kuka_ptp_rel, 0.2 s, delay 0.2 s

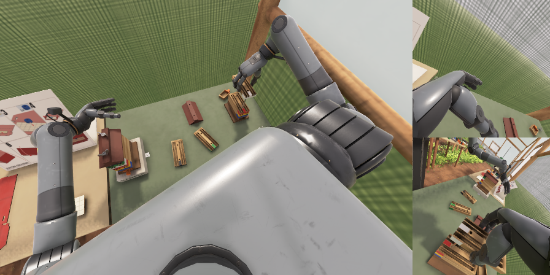R joints -10 55 24 105 96 -98 -71, 398 -458 212, 1 1 -100, 25 97 2, 53, tips 17 12 124, 27 81 125, 6 82 125, -13 42 57. L joints 17 28 -15 99 67 -53 49, 615 87 212, -9 -91 -39, -97 -2 25, 96, tips 17 13 122, 29 -106 123, 6 -107 125, -18 -107 121. Torso joints 760. Base. Camera 99 -35 692, 35 -24 -91, -57 -83 0

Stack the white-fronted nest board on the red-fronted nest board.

R: PTP_REL {A1 -0.20, A2 -0.08, A3 0.14, A4 0.10, A5 0.00, A6 0.00, A7 -0.09}
R: GRIP(38.3)
L: PTP_REL {A1 -0.09, A2 0.02, A3 0.00, A4 0.17, A5 -0.07, A6 0.00, A7 0.08}
